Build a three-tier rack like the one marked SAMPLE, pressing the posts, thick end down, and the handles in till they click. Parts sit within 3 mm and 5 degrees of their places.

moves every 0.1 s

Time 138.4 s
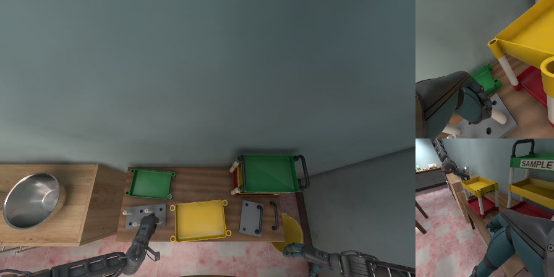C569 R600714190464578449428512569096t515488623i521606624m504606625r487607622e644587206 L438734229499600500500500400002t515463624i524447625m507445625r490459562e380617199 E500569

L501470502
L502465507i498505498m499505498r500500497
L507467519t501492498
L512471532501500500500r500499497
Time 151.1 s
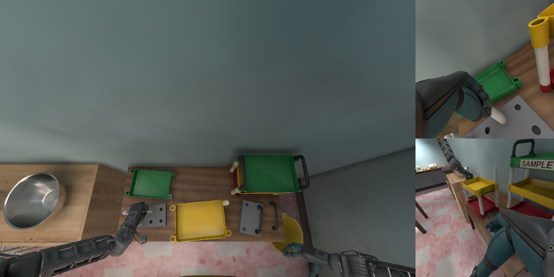C569 R600714190464578449428512569096t515488623i521606624m504606625r487607622e644587206 L423736243500600500501500400001t515461625i524445626m506444625r490459563e375611208 E500569

L500477500t501487496r500500497
L500463500
L502452499t501488496r500500497e481466502
L505447495e481463502
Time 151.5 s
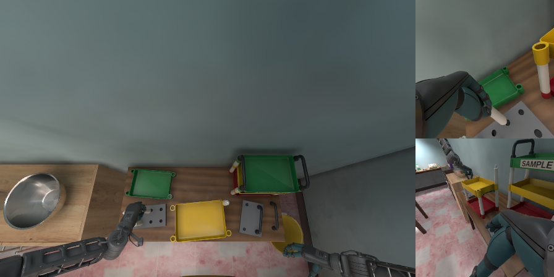C569 R600714190464578449428512569096t515488623i521606624m504606625r487607622e644587206 L423723243500600500501500400001t515461625i524445626m506444625r490459560e369602208 E500569

L510447492501500500500
L518450486r500499498
L524453482
L530458479
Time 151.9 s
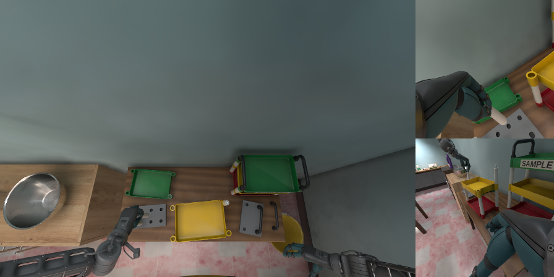C569 R600714190464578449428512569096t515488623i521606624m504606625r487607622e644587206 L429702238500600501501501400001t515461625i524445626m506444625r490459558e364590207 E500569

L534463476r500499498
L538468475501500500500
L541473475
L544477476
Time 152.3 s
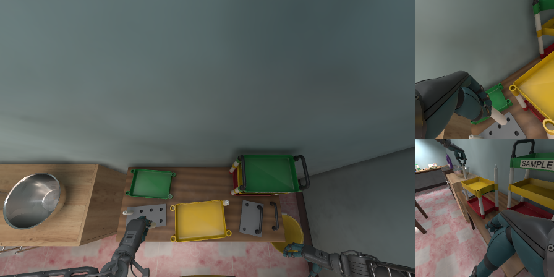C569 R600714190464578449428512569096t515488623i521606624m504606625r487607622e644587206 L444688228500600501501501400001t515461625i524445626m506444625r490458556e366593204 E500569

L547481477
L549484479e525545489
L551487481501501500500e531548489
L552489485e537549488
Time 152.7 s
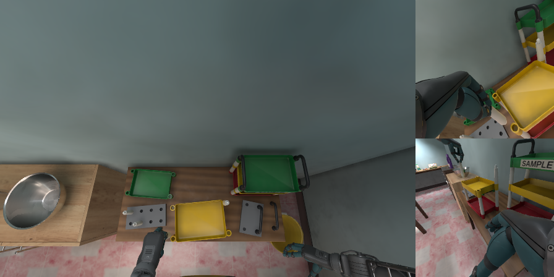C569 R600714190464578449428512569096t515488623i521606624m504606625r487607622e644587206 L464681219500600502500502400001t515461625i524445626m506444625r490458556e375611199 E500569

L553492487e543547486
L555494491e548545487
L556496495500500499500e552541488
L556498498e554536491
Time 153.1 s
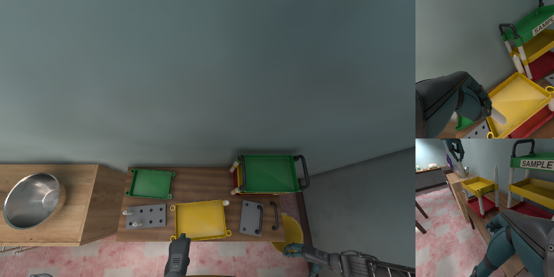C569 R600714190464578449428512569096t515488623i521606624m504606625r487607622e644587206 L487678215500600502500502400001t515461625i524445626m506444625r490458556e395629194 E500569

L555500501e555531493
L555502504501500500500e556526496
L555504507e556521498
L554505509e554516501
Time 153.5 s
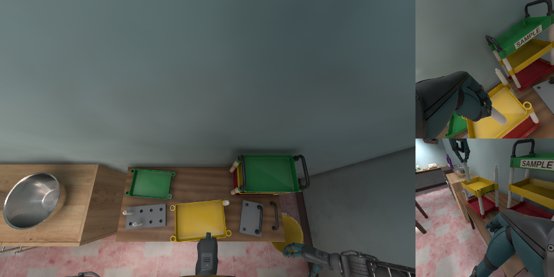C569 R600714190464578449428512569096t515488623i521606624m504606625r487607622e644587206 L509679216500600503500503400001t515461625i524445626m506444625r490458556e418640192 E500569

L550507510e550512502
L539508509e538507503
L527509506
L514506503
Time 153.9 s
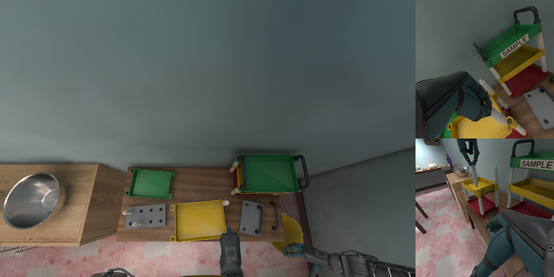C569 R600714190464578449428512569096t515488623i521606624m504606625r487607622e644587206 L526682220500600503500503400001t515461625i524445626m506444625r490458556e434644193 E500569

hold
Lt500488496r500499500
hold
hold
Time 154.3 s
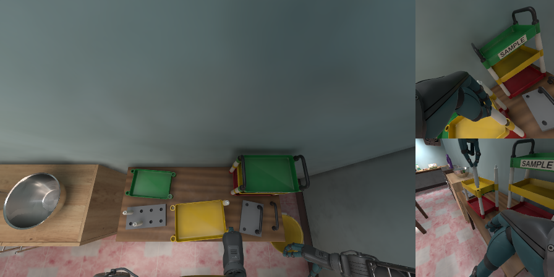C569 R600714190464578449428512569096t515488623i521606624m504606625r487607622e644587206 L527683220500600503500503400001t515461625i524445626m506444625r490457556e436644193 E500569

L500503500500500499500
L500505500500500498500
L499505500
hold
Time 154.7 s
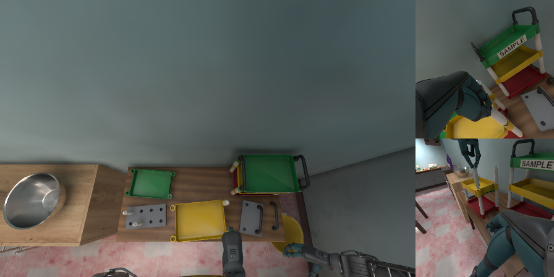C569 R600714190464578449428512569096t515488623i521606624m504606625r487607622e644587206 L527684220502600503500503400001t514461625i524445626m506444625r490457556e435644193 E500569

L500500500
hold
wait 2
L500503499
L500506499
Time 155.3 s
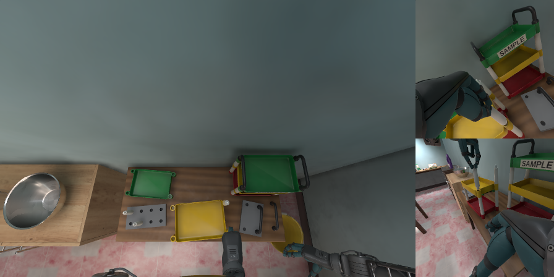C569 R600714190464578449428512569096t515488623i521606624m504606625r487607622e644587206 L527685220502600503500503400001t514461625i524445626m506444625r490457556e435644193 E500569

L500509499
L500510500
hold
L500502500
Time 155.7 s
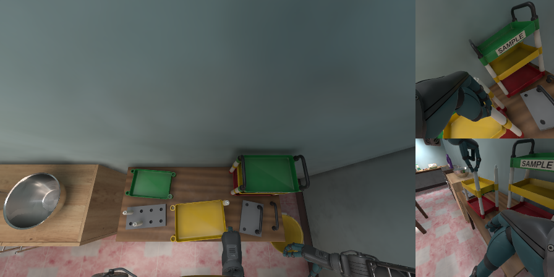C569 R600714190464578449428512569096t515488623i521606624m504606625r487607622e644587206 L527688220502600503500503400001t514461625i524445626m506444625r490457556e434644193 E500569

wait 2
L500504500
L500508500
L498513500
L497515499
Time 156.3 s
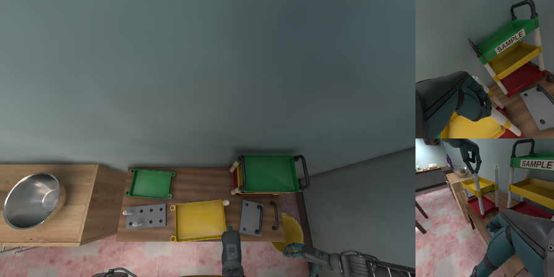C569 R600714190464578449428512569096t515488623i521606624m504606625r487607622e644587206 L527690220502600503500503400001t514461625i524445626m506445625r490457556e434644193 E500569

L494518498
L493521497t502487496
L493521497
L494519497
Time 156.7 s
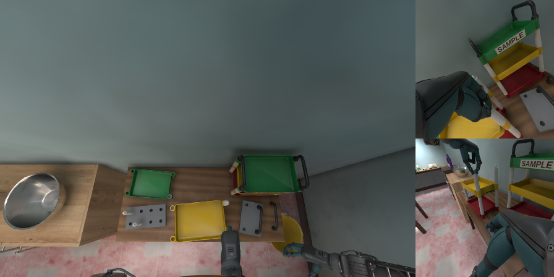C569 R600714190464578449428512569096t515488623i521606624m504606625r487607622e644588206 L527691220504600504500504400001t514462625i524446625m506445623r490457556e433644192 E500569

L496513498e500502504
L498505498
L499499499
L500494499
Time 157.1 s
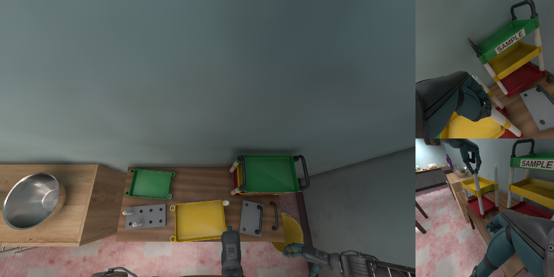C569 R600714190464578449428512569096t515488623i521606624m504606625r487607622e644587206 L527690220502600503500503400001t514461625i524445626m506445624r490457556e434644193 E500569

L500493500
hold
hold
hold
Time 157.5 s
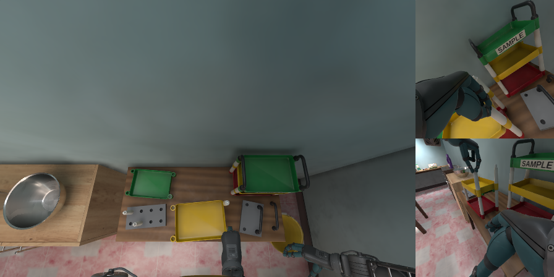C569 R600713190464578449428512569096t515488623i521606624m504606625r487607622e644587206 L527689220502600503500503400001t514461625i524445626m506445625r490457556e434644193 E500569

L501503500
L501506500
L500506500
Lm500506497
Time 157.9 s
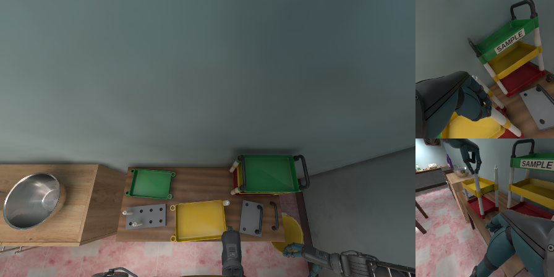C569 R600714190464578449428512569096t515488623i521606624m504606625r487607622e644587206 L527690220502600503500503400001t514461625i524445626m506445625r490457556e434644193 E500569

L499501500
hold
Lt501490497i499506498m500505498
Lt500497499i500502499m500502499
Lt500501500i500499500m500499500
Lt500503500i500496500m500496500
Lt500505500i499495500m500494500
Lt500514499i500487499m500485500r500502504
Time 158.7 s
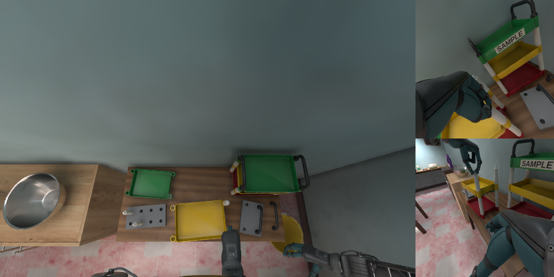C569 R600714190464578449428512569096t515488623i521606624m504606625r487607622e644587206 L527691220502600503500503400007t515464625i524442626m507442624r490457556e434644193 E500569

Lt500512499i499488499m500484501r500503506
Lt500507500i500493500m500489501r500502507
Lt500501500i500499500m500501501r500501506
Lr500500504
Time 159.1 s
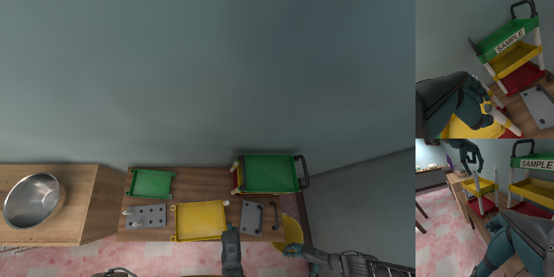C569 R600714190464578449428512569096t515488623i521606624m504606625r487607622e644587206 L527691220502600503500503400030t515475625i524432625m507428625r490460563e434644193 E500569

L500498500r500500503
L500491500m500502500
L497484500t500499500
L484484501e485499502
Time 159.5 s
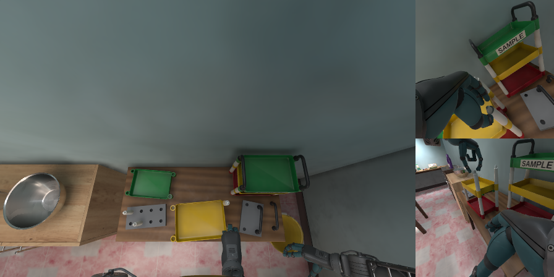C569 R600714190464578449428512569096t515488623i521606624m504606625r487607622e644587206 L527687220502600503500503400027t515474624i524432625m507432626r490460566e434644192 E500569

L469490502e470496504
L455499503e456492505
L449506503e449487504
L445510503e446483505
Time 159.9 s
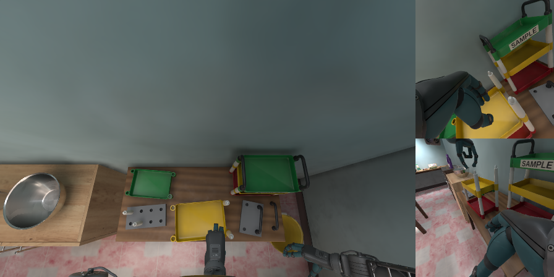C569 R600714190464578449428512569096t515488623i521606624m504606625r487607622e644587206 L511686221502600503500503400026t515474624i524432625m507433626r490460566e418641194 E500569

L445512504499500501500e447479506
L446513504e449475506
L447514503e452472506
L447516502e454469507
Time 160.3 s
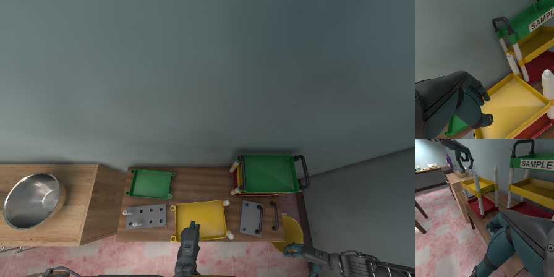C569 R600714190464578449428512569096t515488623i521606624m504606625r487607622e644587206 L489691222501600502500502400026t515474624i524432625m507433626r490460566e396631197 E500569

L447517503e458468508
L447517504
L448517503499500500500
L448518503
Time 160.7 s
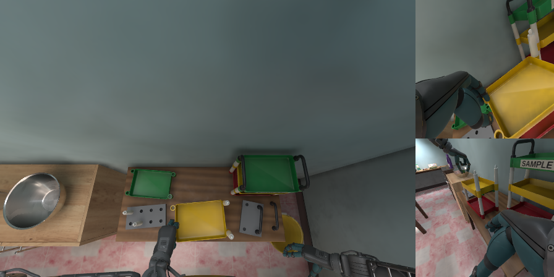C569 R600714190464578449428512569096t515488623i521606624m504606625r487607622e644587206 L467698223501600502500502400026t515474624i524432625m507433626r490460566e380617199 E500569

L448519503
L448520503
L448520502499500501500
L449521503
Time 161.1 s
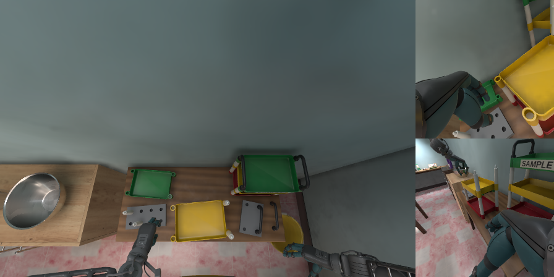C569 R600714190464578449428512569096t515488623i521606624m504606625r487607622e644587206 L445706224501600501500501400026t515474624i524432625m507433626r490460566e371604201 E500569

L449522503e489479507
L450523503
L450524503
L453526503
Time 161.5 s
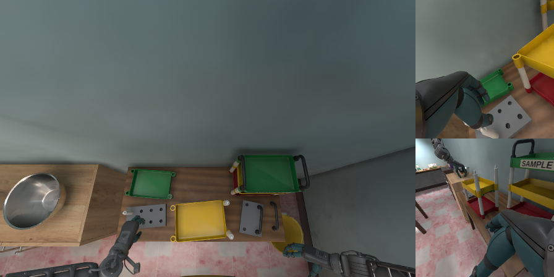C569 R600714190464578449428512569096t515488623i521606624m504606625r487607622e644587206 L424715226501600501500501400026t515474624i524432625m507433626r490460566e367596203 E500569

L457527502499500501500
L468525502
L480520501
L491512501
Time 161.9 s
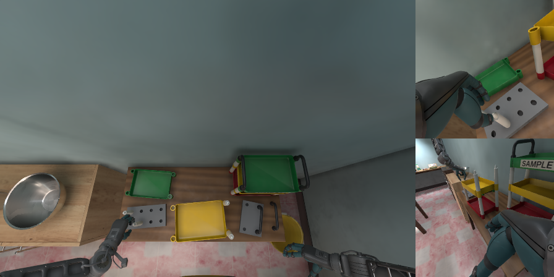C569 R600714190464578449428512569096t515488623i521606624m504606625r487607622e644587206 L411725226500600500500500400026t515474624i524432625m507433626r490460566e367597203 E500569

hold
hold
hold
L501511500
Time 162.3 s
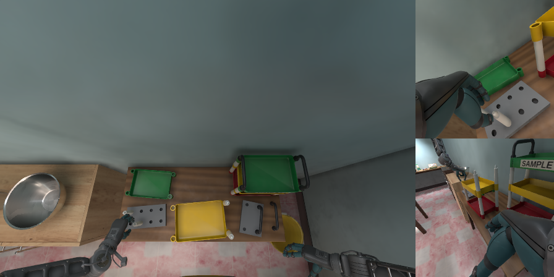C569 R600714190464578449428512569096t515488623i521606624m504606625r487607622e644587206 L410726227500600500500500400026t515474624i524432625m507433626r490460566e368598203 E500569

L501521500500499500500
L502526500
L500522500
L499514500
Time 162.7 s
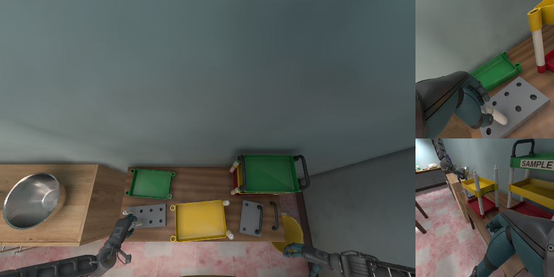C569 R600714190464578449428512569096t515488623i521606624m504606625r487607622e644587206 L410735227500600500501500400026t515474624i524432625m507433626r490460566e372605203 E500569

hold
hold
hold
Lt500495500i500504500m500506500
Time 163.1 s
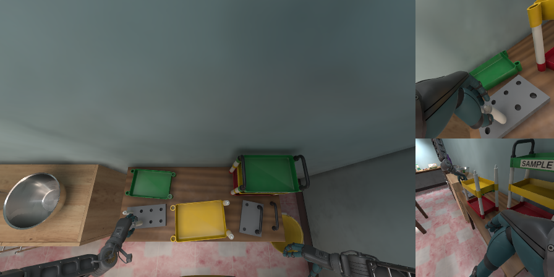C569 R600714190464578449428512569096t515488623i521606624m504606625r487607622e644587206 L410736227500600500501500400026t515473624i524432625m507433626r490460566e372606202 E500569

hold
Lt500495500i500504500m500506500
Lt500495500i500504500m500506500
Lt500496500i500504500m500506500
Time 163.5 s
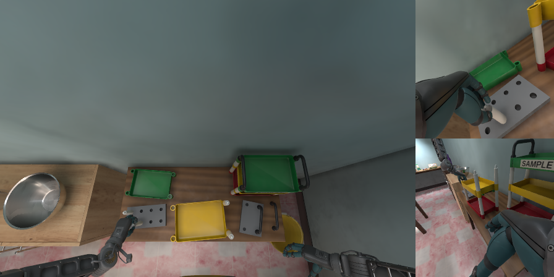C569 R600714190464578449428512569096t515488623i521606624m504606625r487607622e644587206 L410736227500600500501500400012t515467625i524438625m507441626r490460566e372606202 E500569

Lt500495500i500504500m500506499
Lt500495500i500505500m500506499
Lt500500499i500505500m500501499
Lt500500499i500505500
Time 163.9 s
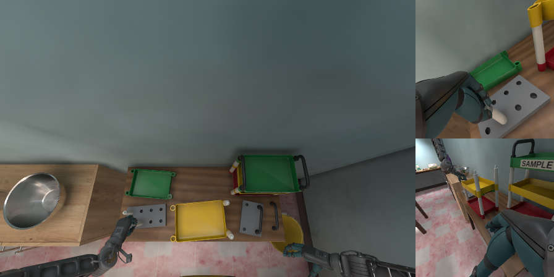C569 R600714190464578449428512569096t515488623i521606624m504606625r487607622e644587206 L410736227500600500501500400007t515466625i524444625m507443626r490460566e372606202 E500569

Li500505500
Li500505500
Lt500497499i499501499m499502499
Lt501492498i498502499m499504499r500500498
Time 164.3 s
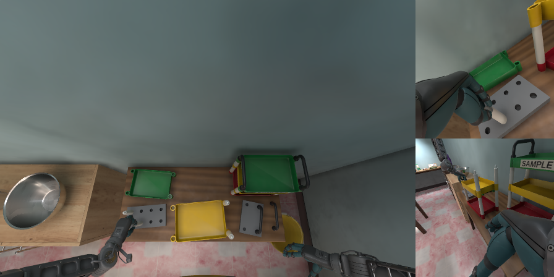C569 R600714190464578449428512569096t515488623i521606624m504606625r487607622e644587206 L410736227500600500501500400005t515466624i524446625m506445625r490460566e372606202 E500569

Lt501494498i499500499m500502499r500500497
L500494500t501496499i499502499m500501500
L500483500t501495499i499504498m500501499r500500497
L500468501m500502499r500500497
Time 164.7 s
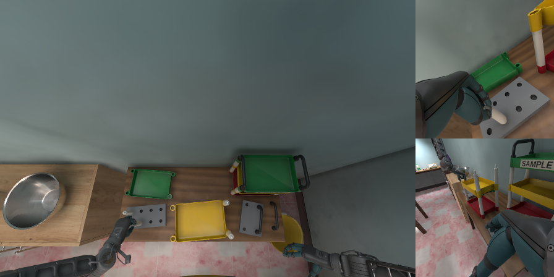C569 R600714190464578449428512569096t515488623i521606624m504606625r487607622e644587206 L410732227500600500501500400003t515464624i523445625m506446624r490459562e371604203 E500569

L502455504t501494498
L506449511r500500497
L511451521501500499500t501493498i499505498m500503499
L518456530t501492498i499506498r500499497
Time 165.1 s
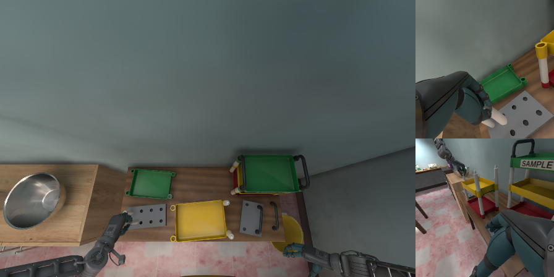C569 R600714190464578449428512569096t515488623i521606624m504606625r487607622e644587206 L413712233500600500501500400003t515464624i523445625m506446624r490459559e364589204 E500569

L523460535t501491498m500504499
L527463535501501500500r500499498
L531466534t501495499i499504499m500502499r500499499
L537468529
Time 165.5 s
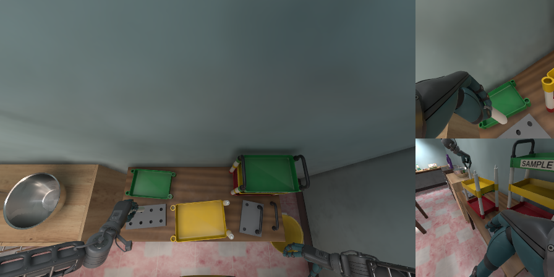C569 R600714190464578449428512569096t515488623i521606624m504606625r487607622e644587206 L425697247500600501500501400003t515464624i524445625m507446625r490458557e363583207 E500569

L543470523501500500500e503512509
L547473514t501494498
L550476505501500499500
L552479496501500499500
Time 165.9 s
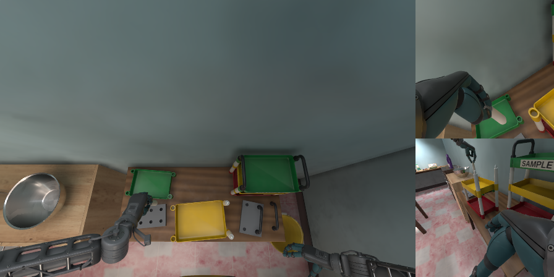C569 R600714190464578449428512569096t515488623i521606624m504606625r487607622e644587206 L444686251501600502500502400003t515464624i524445626m507446624r490458557e365591210 E500569

L552483489
L546488487
L535495488
L521500492
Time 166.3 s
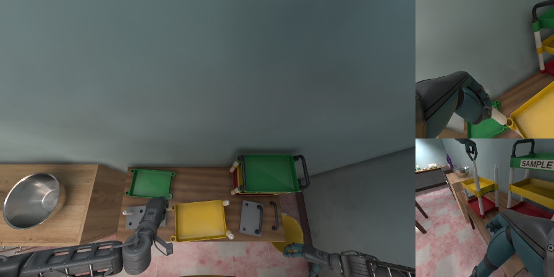C569 R600714190464578449428512569096t515488623i521606624m504606625r487607622e644587206 L461682247501600503500503400003t515464624i524445626m507446624r490458557e372607210 E500569

hold
hold
hold
hold
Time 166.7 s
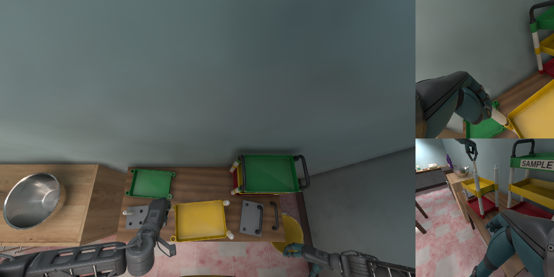C569 R600714190464578449428512569096t515488623i521606624m504606625r487607622e644587206 L462683246501600503500503400003t515464624i524445626m507446624r490458557e374609210 E500569

L500504500500500499500
L500506500
L500505500
hold
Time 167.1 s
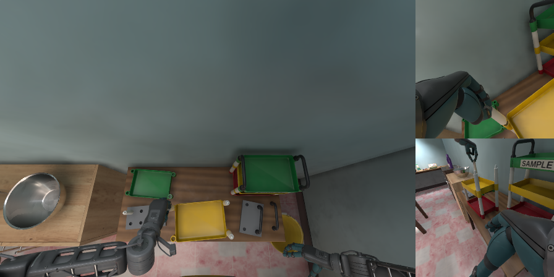C569 R600714190464578449428512569096t515488623i521606624m504606625r487607622e644587206 L462684246502600503500503400003t515464624i524445626m507446624r490458557e374609209 E500569

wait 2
L499501500
L499503500499500500500
L499504500
L500504500
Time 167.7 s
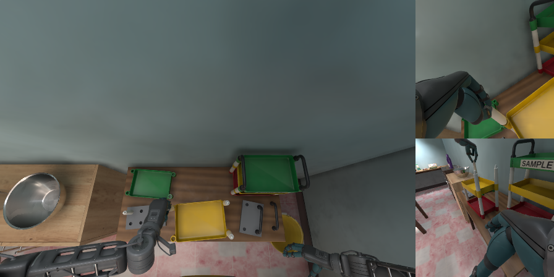C569 R600714190464578449428512569096t515488623i521606624m504606625r487607622e644587206 L462685246502600502500502400003t515464624i524445626m507446624r490458557e374609209 E500569

L500506500
L500508500
L500506500
hold
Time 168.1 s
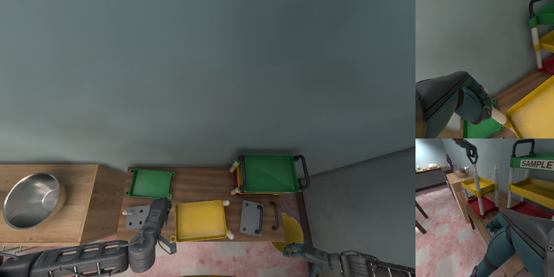C569 R600714190464578449428512569096t515488623i521606624m504606625r487607622e644587206 L462688246502600502500502400003t515464624i524445626m507446624r490458557e375610209 E500569

hold
L500500500
hold
L500503500
L500507501
L498512500
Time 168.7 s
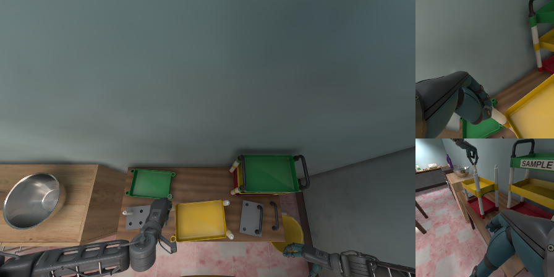C569 R600714190464578449428512569096t515488623i521606624m504606625r487607622e644587206 L462690246502600502500502400003t515464624i524445626m507446624r490458557e375611209 E500569

L497515499e501501503
L495516497
L495519496t501491497r499499499
L494519495t501489497i499503499m500501501
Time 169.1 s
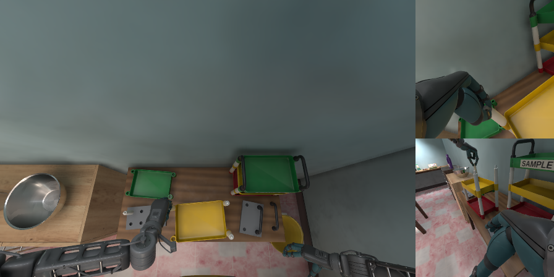C569 R600714190464578449428512569096t515488623i521606624m504606625r487607622e644588206 L462692247503600504500504400002t515465624i523448625m506448622r490457556e375611210 E500569

L495518495i499503499m500501501
L497511495
L499504496
L500497497
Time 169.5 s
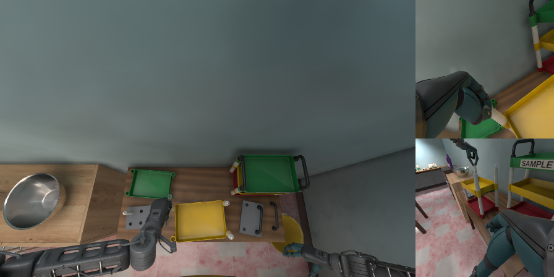C569 R600714190464578449428512569096t515488623i521606624m504606625r487607622e644587206 L462691247502600502500502400002t515464624i523446625m506447624r489457556e375611210 E500569

L501493499
L501492500
Lt501494498i499504498m499502499
hold
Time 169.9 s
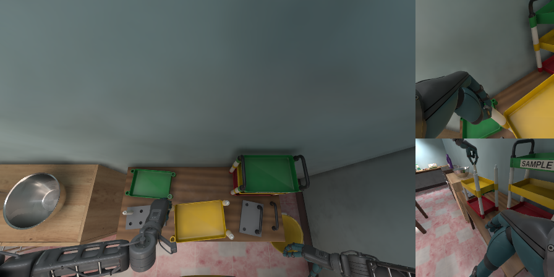C569 R600714190464578449428512569096t515488623i521606624m504606625r487607622e644587206 L462689246502600502500502400002t515464624i523446625m506447624r489457556e375611210 E500569

hold
L500503501
L499507500
L500506500
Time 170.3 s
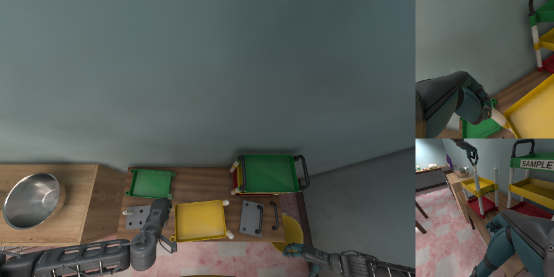C569 R600714190464578449428512569096t515488623i521606624m504606625r487607622e644587206 L462691246501600502500502400002t515464624i523446625m506447624r489457556e375611210 E500569

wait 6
L501500500
hold
hold
hold
Lt500497499i500502500m500501500
Lt500499500i500501500m500501500
L501499500t500502500i500498500m500498500
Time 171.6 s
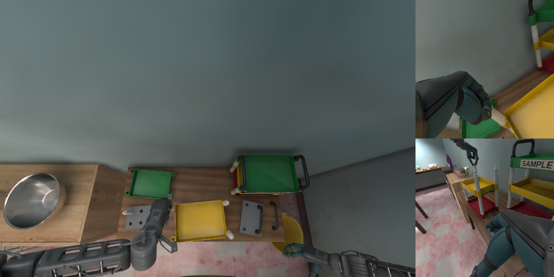C569 R600714190464578449428512569096t515488623i521606624m504606625r487607622e644587206 L462691246502600502500502400003t514465624i524446625m506447624r489457556e376611210 E500569

Lt500504500i500495500m500495500
Lt501510500i500488500m500487501r500501502
L500500500t501508500i500489500m500486501r500501505
Lm501490501
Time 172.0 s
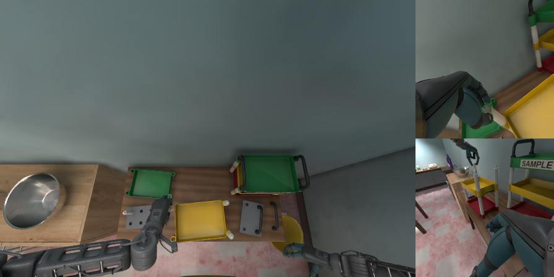C569 R600714190464578449428512569096t515488623i521606624m504606625r487607622e644587206 L462691246502600502500502400024t515473624i524434625m506434625r489458559e376611210 E500569

Lt500501500m501497500r501501505
Lr501501505
Lm500501500
L500495500r500501503
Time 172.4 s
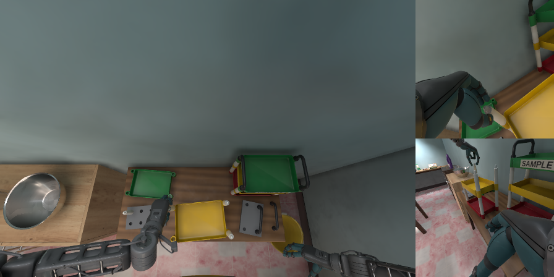C569 R600714190464578449428512569096t515488623i521606624m504606625r487607622e644587206 L462690246502600502500502400026t515474624i524433625m506433625r490459564e376611210 E500569

L499486500r500501502
L491484499
L477489498
L464500496
